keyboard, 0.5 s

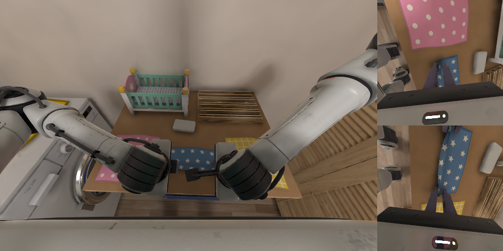R 96 449 159, 3 93 37, 5 -37 93, 16. L -71 448 170, 2 93 37, 5 -37 93, 16. Base. Head 0 52. Camera 465, 0 79 62, 100 0 0

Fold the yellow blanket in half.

R> a1 r2 z19 L> r2 z18
